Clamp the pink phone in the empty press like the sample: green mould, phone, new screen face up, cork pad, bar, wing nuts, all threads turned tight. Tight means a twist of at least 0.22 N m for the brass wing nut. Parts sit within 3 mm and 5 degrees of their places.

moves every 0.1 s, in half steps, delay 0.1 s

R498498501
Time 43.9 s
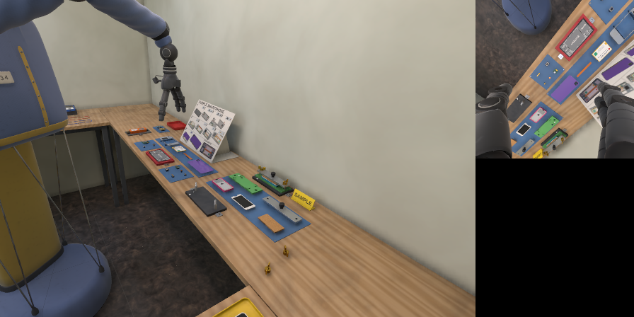C524 R423582555501600500529500596152t500408677i515590678m485590678e384467458

B502500501
B508500502
B516501505
R502500499 B524501507
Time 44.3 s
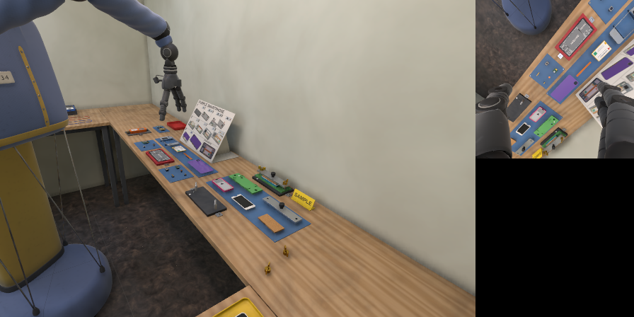C524 R426581555501600500528500596152t500408677i515590678m485590678e388467458

B532502510
B538502511
B543502513
B547502514
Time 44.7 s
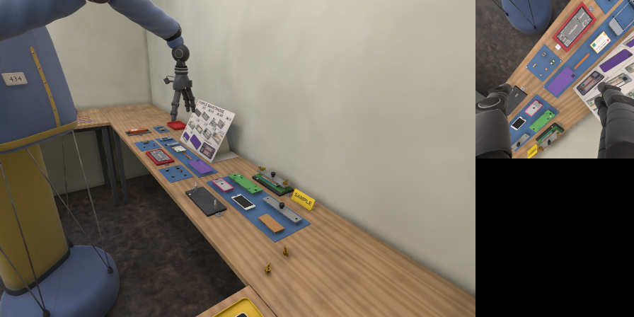C524 R440582557501600500525500597152t500408677i515590678m485590678e404467458

B549503515
B549503515
B548503515
B546502514
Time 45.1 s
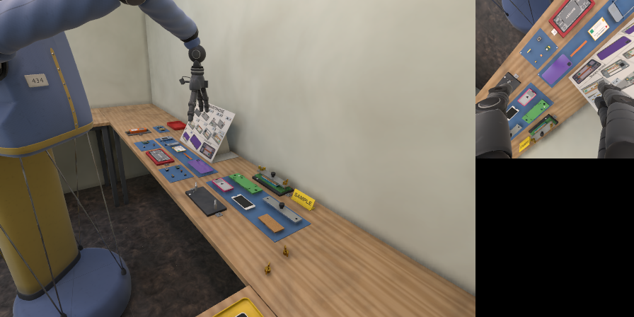C524 R458582560501600500521500598152t500408677i515590678m485590678e427467460

B542502512
B537502511
B530502509
B523501507
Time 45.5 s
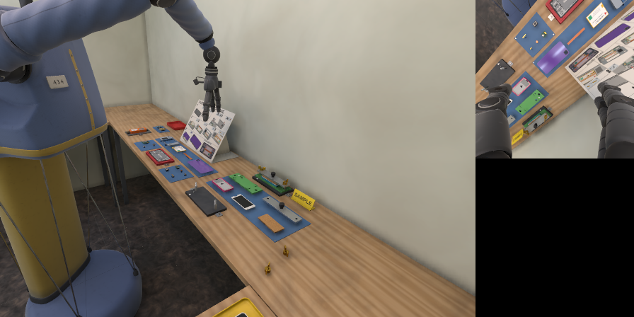C524 R472582563500600500518500598152t500408677i515590678m485590678e444466462

B515501505
B507500502
hold
hold
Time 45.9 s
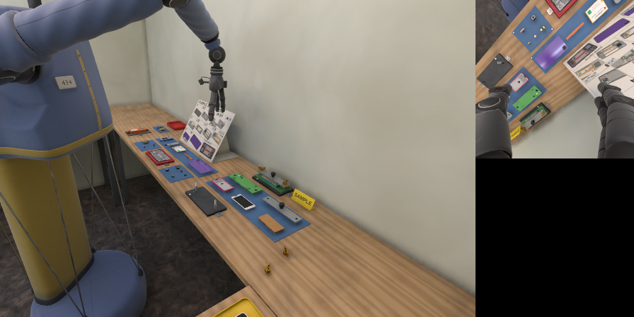C524 R475582564501600500517500599152t500408677i515590678m485590678e448466462

hold
hold
R511500491500492500500t500503500i500497500m500497500
R517498479499482503500t500512500i500489500m500489500
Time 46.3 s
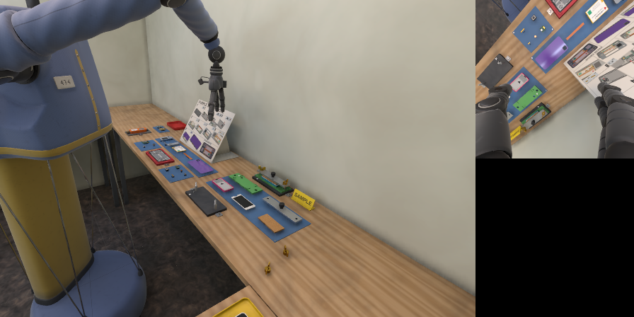C524 R476582563501600500515500599152t500409677i515589678m485589678e448466462

R526496466501472502500i500489500m500489500
R531496460500464500500t500510499i500490499m500490499
R538496456500462500500t500507499i500490499m500490499
R538496456500462500500t500506500i500489500m500489500
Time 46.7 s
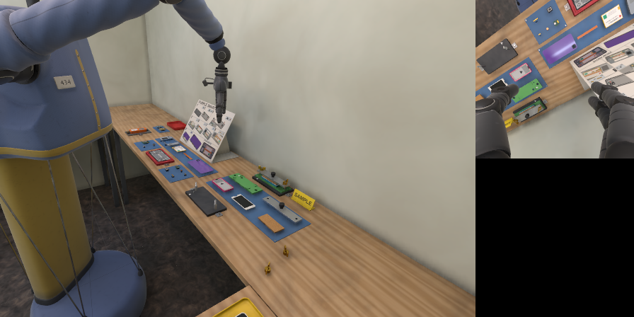C524 R483582555499600500491500600128t500423677i515574678m485574678e447464457

R538498456500462500500t500506500i500488500m500488500
R538498459502460499500t500507500i500488500m500488500e494484480
R536500457502460499500t500507500i500488500m500488500
R535502458499462498500t500508500i500488500m500488500
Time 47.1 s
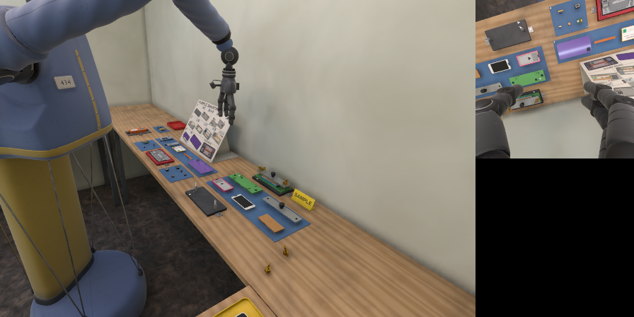C524 R491582546499600500463499593105t500432677i515559678m485559678e446460452

R534506461499462498500t500508500i500488500m500488500
R534508464500462500500t500509500i500488500m500488500
R532510465500462500500t500509500i500495500m500495500
R530512466502462499500t500510500i500496500m500496500
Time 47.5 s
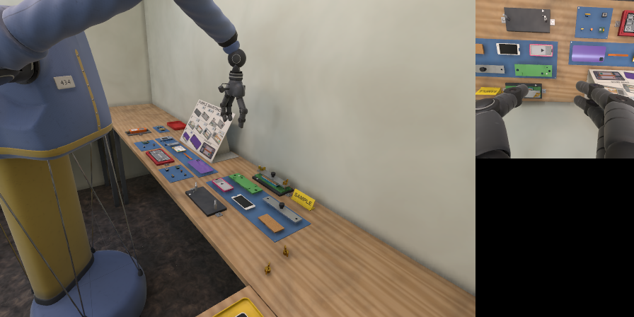C524 R498584538499600500438500579082t500442677i515546678m485546678e446459450

R529514467501460497500t500509500
R527518468499460498500t500499500i500499500m500499500e499498498
R525522469499462498500t500505499i500494499m500494499e501500504
R523524473500462500500t500504500i500499500m500499500e501504502
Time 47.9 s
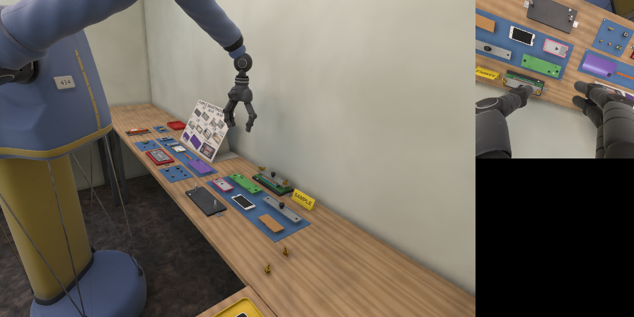C524 R505588531500600500418500558074t500448677i515544678m485544678e445458448

R521526474500462500500t500505500
R521528477500462500500t500503500i500499500m500499500
R519532478502462499500t500502500i500501500m500501500
R517536479501462497500e514528493
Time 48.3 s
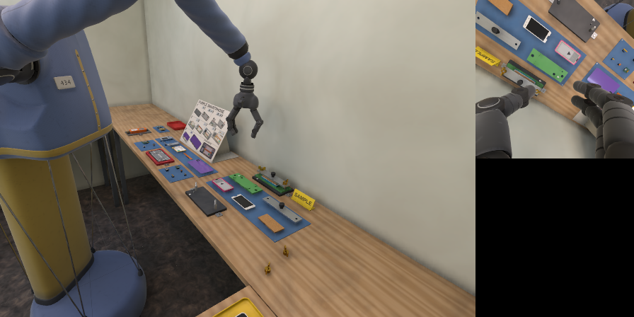C524 R510595526499600500405499532067t500453676i515543678m485543678e446459449

R516540480501462497500e520540490
R513544484500460500500e518540495
R513546487500460500500e520546494
R510550489499462498500e520548494
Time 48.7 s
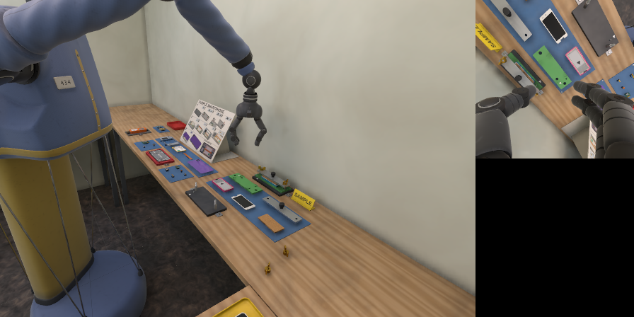C524 R513605522499600500400499504067t500454676i515544678m485544678e449467447

R508554490499462498500e519550497
R505556492500462500500e521556496
R502562496502462499500e522562493
R502566499502462499500e522568493
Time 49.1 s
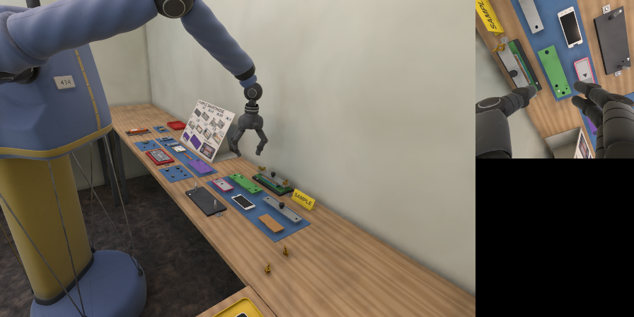C524 R515617520499600500403499476067t500454676i515544678m485544678e453477445

R500570500499460498500e521570499
R498568501499462498500e519572497
R497564502500466500500e516562502
R498552501500472500500e512554500
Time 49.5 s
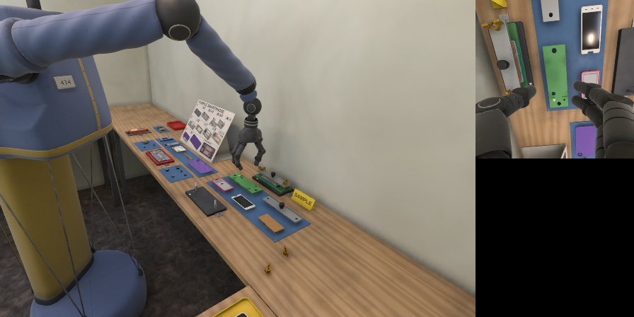C524 R515632520499600500413499450067t500454676i515544678m485544678e457490444

R498532501501482497500e509544496
R496518501499490498500e506534494
R498506501500494500500
R498506501
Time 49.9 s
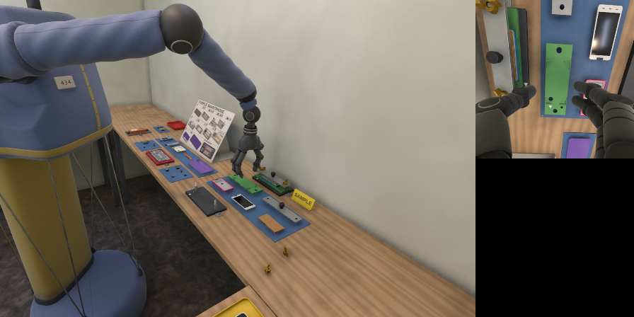C524 R515637520500600500419500442067t500454676i515544678m485544678e458496443

hold
hold
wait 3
R498496504
hold
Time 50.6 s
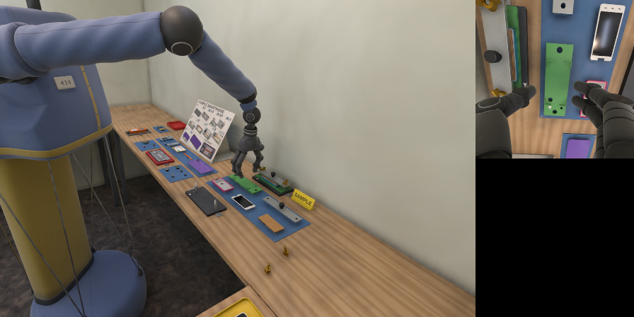C524 R515638519499600500419499442067t500454676i515544678m485544678e458497443

hold
hold
R490518499
R486540497
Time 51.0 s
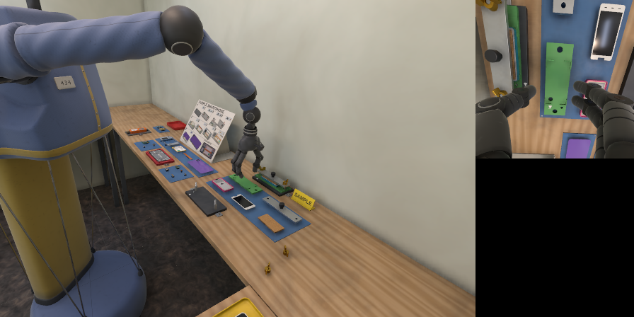C524 R515639520499600500419500442067t500454676i515544678m485544678e458497443

R487554499
R496550501
R497540502
R498522501
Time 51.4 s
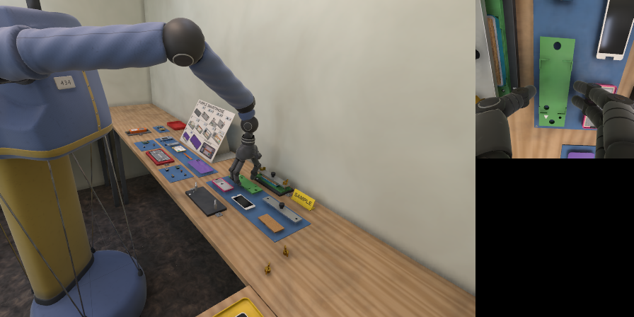C524 R513650519499600500419499442067t500454676i515544678m485544678e459505444

hold
hold
R498498501
hold
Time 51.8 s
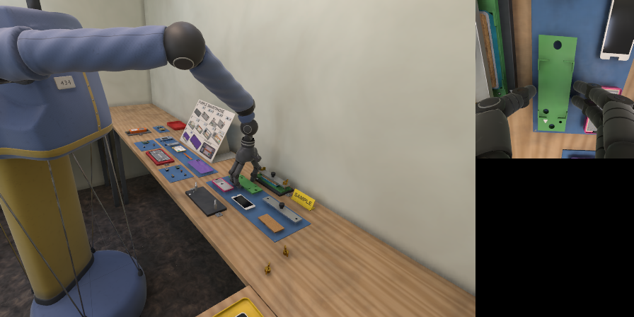C524 R513651519499600500419499442067t500454676i515544678m485544678e460506444

hold
hold
Rt500505500i500495500m500495500
hold
Rt500505500i500495500m500495500
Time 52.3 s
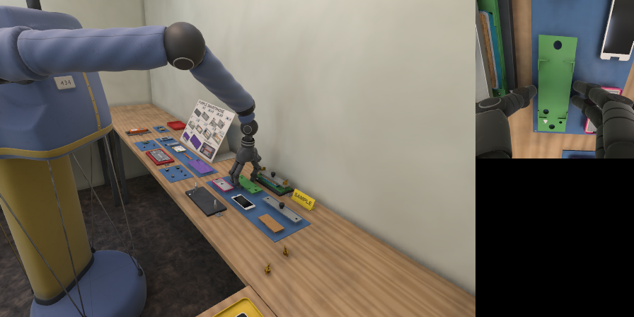C524 R513651519499600500419499442061t500457677i515541678m485541678e460506444

Rt500505500i500495500m500495500
Rt500501500i500495500m500495500
Rt500503500i500498500m500498500
Rt500509498i500495499m500495499
Rt500515497i500491498m500491498
R498492501t500516496i500490498m500490498
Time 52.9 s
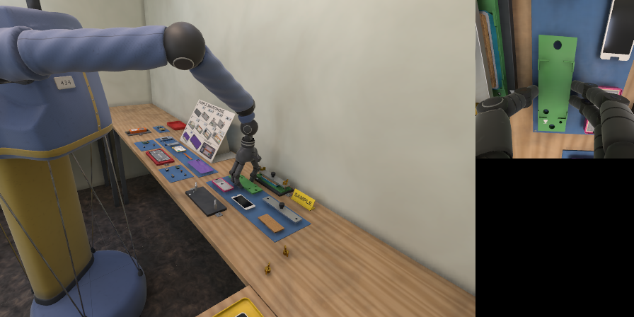C524 R513651519499600500419499442055t500460676i515538678m485538678e460506444

R498482501t500516497i500488498m500488498
R496462501
R493442497
R476434482
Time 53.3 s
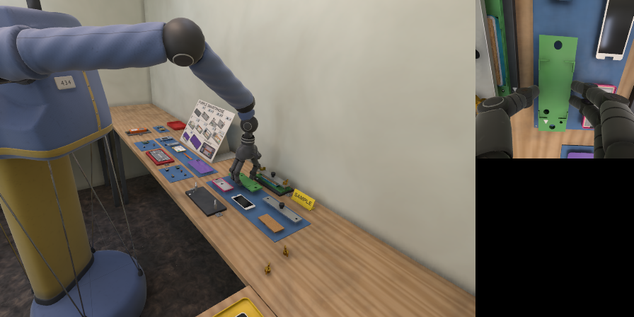C524 R513644519500600500419500442055t500461677i515538678m485538678e459501442

R450442461
R427462440e487456425
R416482431
R414496430
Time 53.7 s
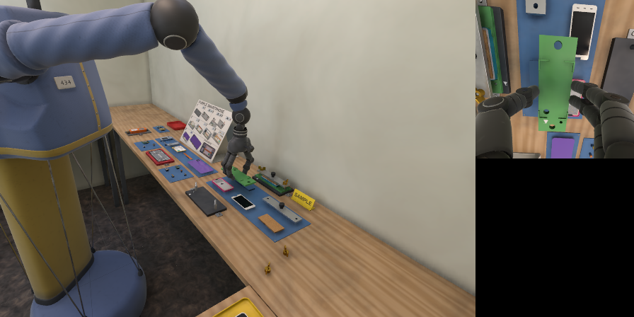C524 R500636508501600500419501442055t500461677i515538678m485538678e456491426

R414502430
R414498430
R412498431e477486422
R420498436e478486433
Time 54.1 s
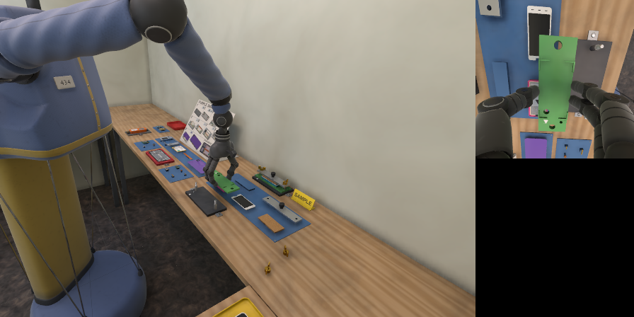C524 R482636492501600501419501442055t500461677i515538678m485538678e452488408

R432502447
R449504462
R471506478
R487506492
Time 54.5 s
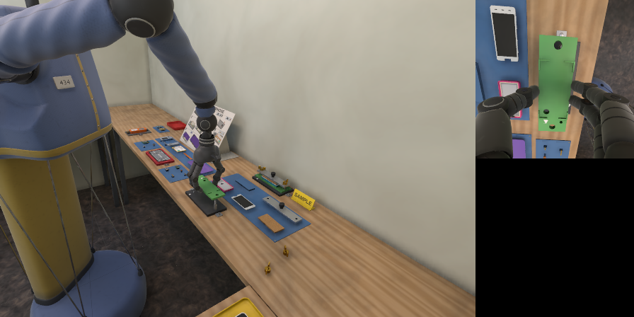C524 R471637483500600501419501441055t500461677i515538678m485538678e449487399

R493508497
hold
R496500501
hold
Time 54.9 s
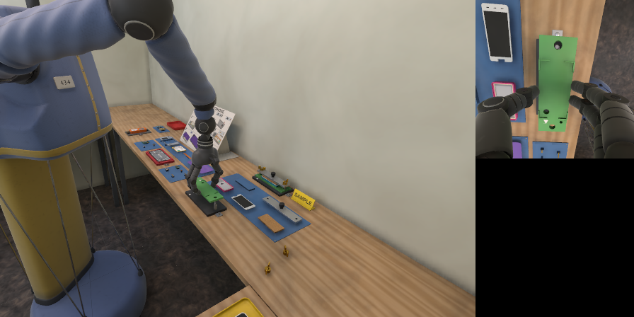C524 R470638482500600500419500441055t500461677i515538678m485538678e449488398

hold
R499498503
hold
hold
R499498503
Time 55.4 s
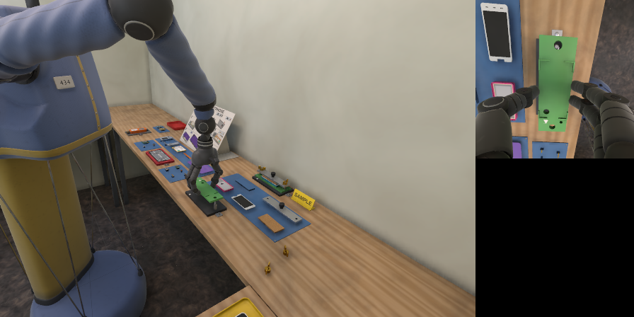C524 R470639483500600500419500441055t500461677i515538678m485538678e449488398

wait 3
R501500504
R499506506
R499512506
R499518503499500498500
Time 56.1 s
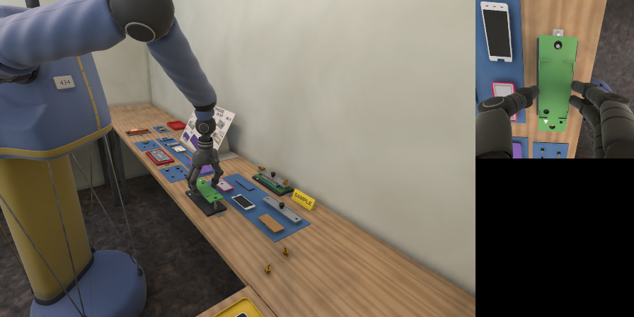C524 R470640483500600500419500441055t500461677i515538678m485538678e449489399

R498522501
R498524501
R498524501
R499522503
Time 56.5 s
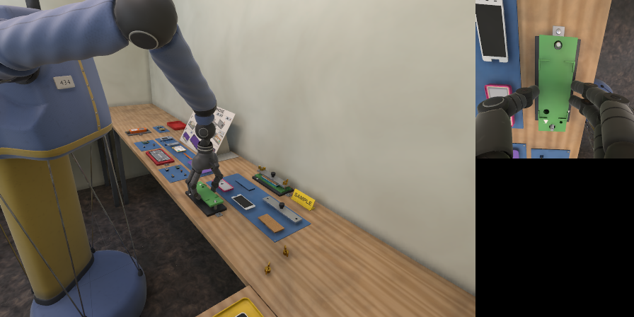C524 R471645483500600500419500442055t500461677i515538678m485538678e451494400

R498516504
R498508504
R497502502
hold
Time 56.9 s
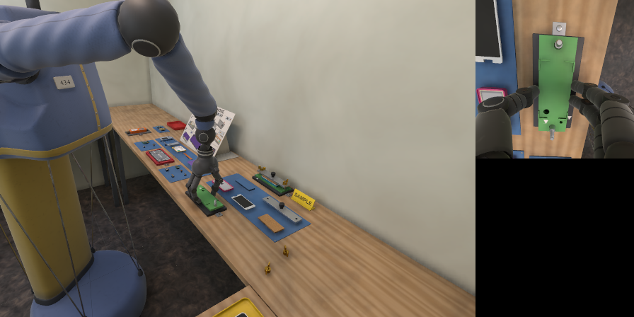C524 R470649483500600500419500442055t500461677i515538678m485538678e451496401

R498498501
hold
Rt500511497i500491498m500491498
Rt500504499i500497499m500497499
Rt500499500i500501500m500501500
Rt500498500i500502500m500502500
Rt500497500i500503500m500503500
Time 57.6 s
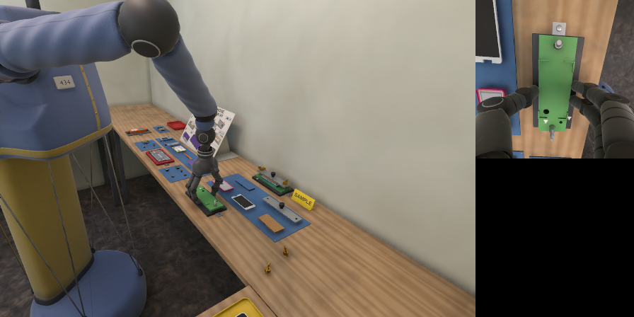C524 R470649483500600500419500442058t500459677i515539678m485539678e451496400

Ri500503500m500503500
Rt500498500m500503500
hold
Ri500501500
hold
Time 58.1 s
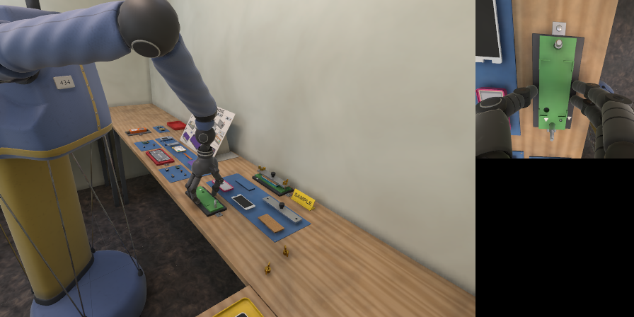C524 R470649483500600500419500441064t500456677i515542678m485542678e451496400

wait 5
R498476501e497484502
R499452506e492464498
R508432519e492454510
R517430537
R532448560
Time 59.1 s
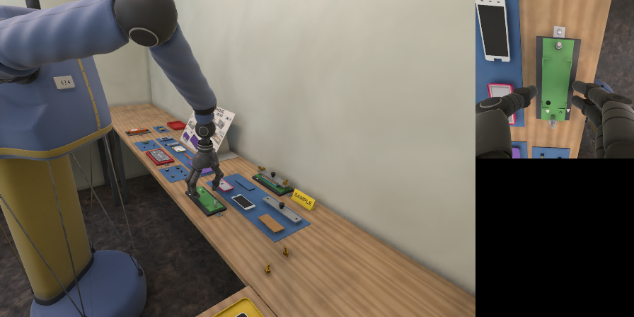C524 R471639485501600500419501441064t500456677i515542678m485542678e450487402

R544476581
R549496590
R547504591e524520585
R540514576e520524575
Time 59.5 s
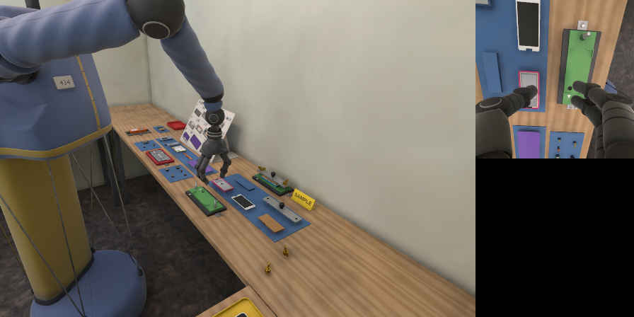C524 R481635502500600500419500441064t500456677i515542678m485542678e454488419

R533522562e517530563
R520526537
R507524517
R501518504
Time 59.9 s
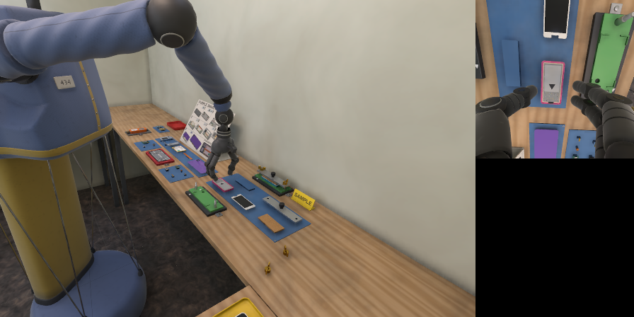C524 R487640512500600499419499442064t500456677i515542678m485542678e457493428

R499510503
hold
hold
hold
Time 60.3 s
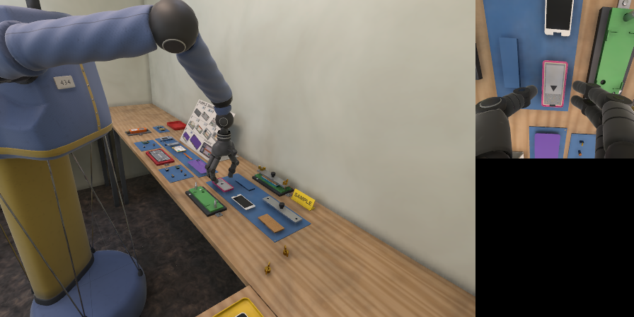C524 R487642513500600500419500441064t500456677i515542678m485542678e457495428

R499514503500502500500
R499530503
R499536503
R499530503
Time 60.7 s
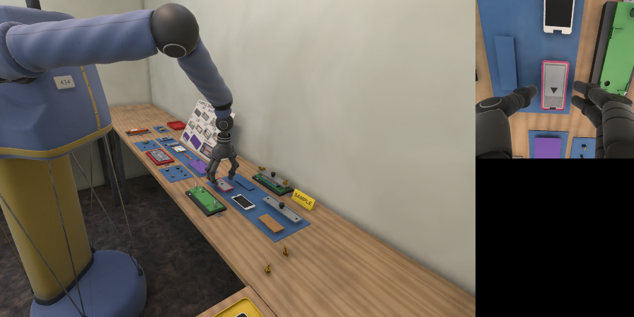C524 R487647513500600500418500442064t500456677i515542678m485542678e458499429

R498520501
R497514499
R498506501
hold
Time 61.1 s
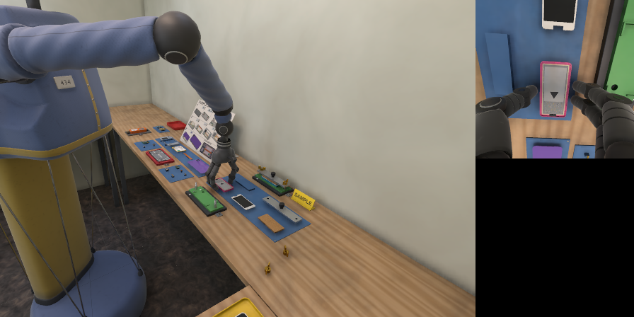C524 R487651513500600500418500442064t500456677i515542678m485542678e458502430

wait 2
Rt500505500i500495500m500495500
hold
Rt500505500i500495500m500495500
Rt500505500i500495500m500495500
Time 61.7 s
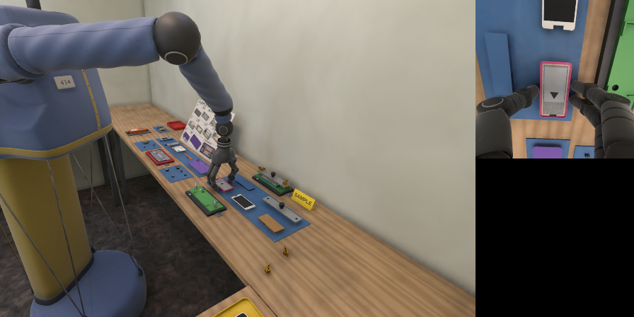C524 R487651513500600500418500442055t500461677i515538678m485538678e458501430

Rt500505500i500495500m500495500
Rt500501500i500499500m500495500
Rt500504499i500497499m500498499
Rt500509498i500494499m500495499
Rt500513497i500491498m500492498
hold
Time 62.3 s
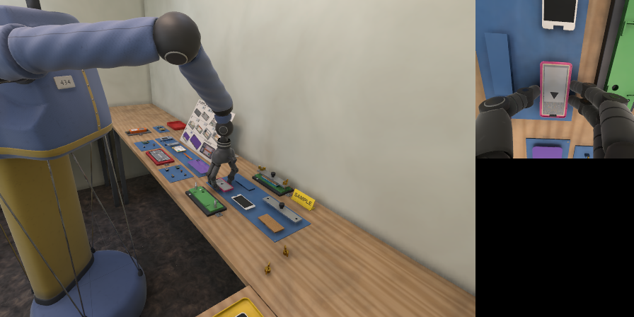C524 R487651513500600500418500442050t500464677i515535678m485536678e458501430

R498492501t500512497i500490498m500490498
R498482501
R498468501
R496452501e494466494
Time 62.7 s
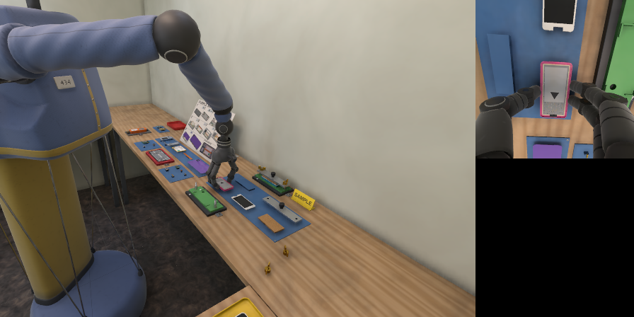C524 R487648513500600500418500442049t500464676i515535678m485535678e458499429

R487440484
R474436460
R460452435
R452476419
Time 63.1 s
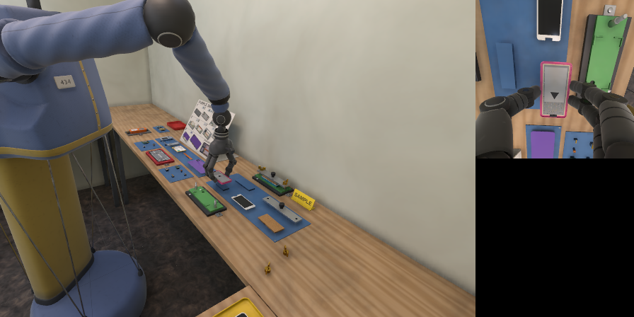C524 R482636505501600500418501442049t500464676i515535678m485535678e455489419

R447496412e478488419
R449504411e476492420
R456516426e482504435
R469536449
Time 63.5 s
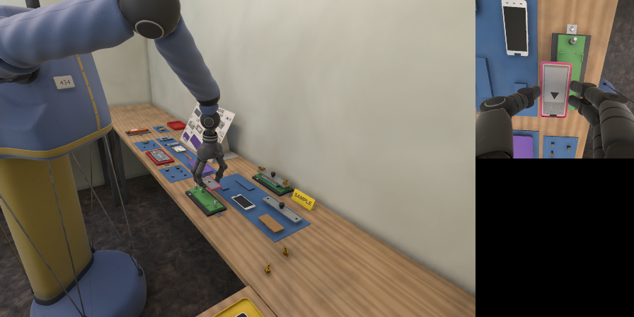C524 R473637487501600500418501442049t500464676i515535678m485535678e450487402

R481542474
R492532491
R497518499
R498512501
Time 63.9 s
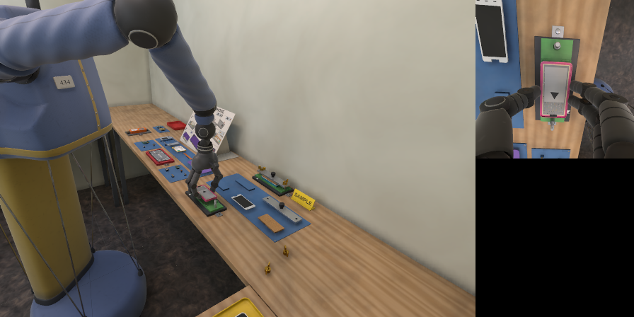C524 R470645483500600500418500442049t500464676i515535678m485535678e450492400

R498506501
hold
hold
hold
R501500504
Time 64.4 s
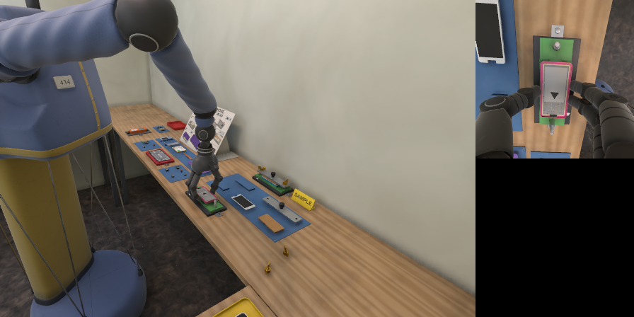C524 R470646483500600500418500442049t500464676i515535678m485535678e451493400

R501504504
R499506503
R499506503
R499504503
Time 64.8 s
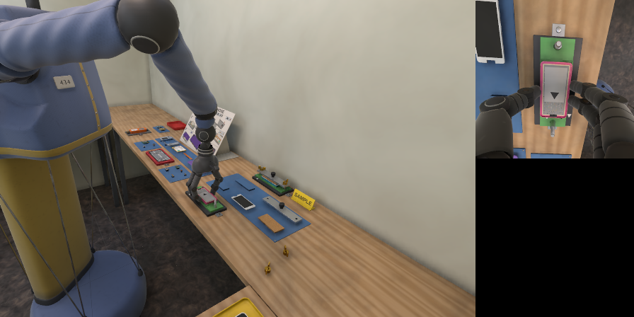C524 R471647483500600500418500442049t500464676i515535678m485535678e451494400

R497504502
hold
hold
hold
